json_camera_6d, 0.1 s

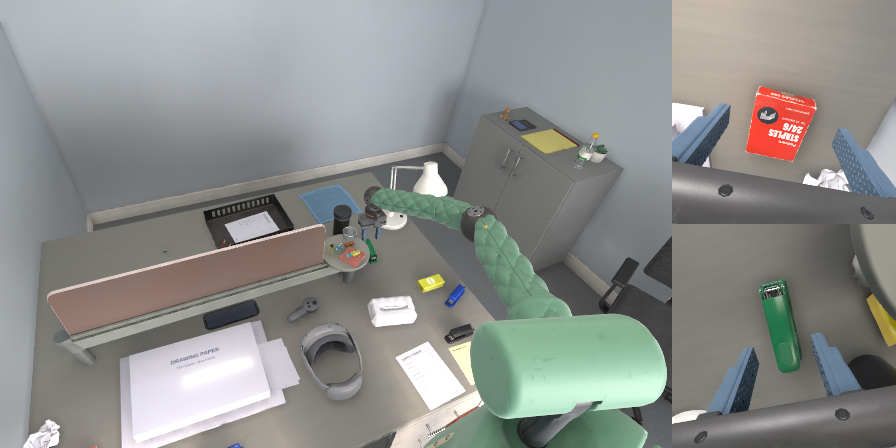R 150 60 1796, -3 81 59, -94 18 -29, 52. L -687 669 1076, -12 61 79, -95 16 -27, 98. Base. Camera 1345, 7 -73 -68
{"right": {"position": [0.150, 0.060, 1.796], "rotation": [0.339, 0.563, -0.754, -0.940, 0.176, -0.291], "gripper": 0.052}, "left": {"position": [-0.687, 0.669, 1.076], "rotation": [0.295, 0.779, -0.554, -0.948, 0.165, -0.273], "gripper": 0.098}, "base": [0.000, 0.000, 0.000]}

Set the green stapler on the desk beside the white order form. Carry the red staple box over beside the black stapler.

{"right": {"position": [0.146, 0.059, 1.809], "rotation": [0.335, 0.619, -0.710, -0.941, 0.178, -0.288], "gripper": 0.052}, "left": {"position": [-0.690, 0.667, 1.087], "rotation": [0.295, 0.779, -0.553, -0.948, 0.165, -0.273], "gripper": 0.088}, "base": [0.000, 0.000, 0.000]}
